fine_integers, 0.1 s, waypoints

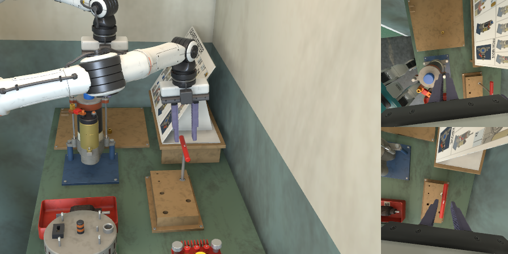R 630 -253 179, 7 -4 -100, 90 -42 8, 39. L 493 -22 249, 0 0 -100, 92 -39 0, 9. Base. Camera -68 -1226 846, 52 71 -47, 82 -56 7
63004,-25317,17881,25922,16470,655,3943,49339,-2200,24873,26200,17315,-24,868,0,0,0

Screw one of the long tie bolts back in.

62978,-25331,17907,25843,16561,660,3943,49321,-2137,24803,31110,4421,-36,0,-21,1,-2
